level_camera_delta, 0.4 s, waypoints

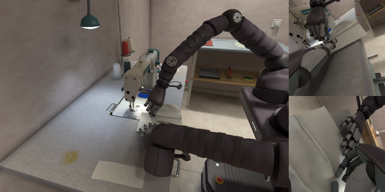R 33 502 667, -40 92 5, -14 -1 -99, 0, tips 17 31 122, 17 55 123, 7 35 80, -9 32 70, -22 32 62. L 48 550 466, 2 95 31, 10 31 -95, 32, tips 61 -118 82, 27 -159 110, 4 -171 116, -19 -162 111, -42 -136 96. Camera 1261, 0 51 86, 100 0 0

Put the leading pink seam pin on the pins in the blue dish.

R500500500501500500500t501504500i501495500m500500500r500500500l500500500 L501506498495500499486t500500500i500501501m500516515r500500500l500500500
